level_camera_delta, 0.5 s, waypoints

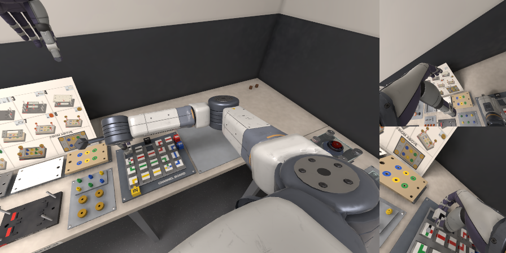R -252 505 377, 1 100 0, -41 0 91, 24, tips 15 26 124, 24 65 125, 6 65 125, -10 42 57, -22 41 52. L -325 135 394, 0 100 0, 61 0 -79, 96, tips 15 12 123, 21 -106 124, 4 -106 125, -13 -107 122, -28 -104 102. Base. Camera 1430, 0 71 70, 100 0 0

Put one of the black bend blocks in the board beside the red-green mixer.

R495504499500501501485t500507498i499496499m501497499r500500500l501500500 L501500500 B500500500
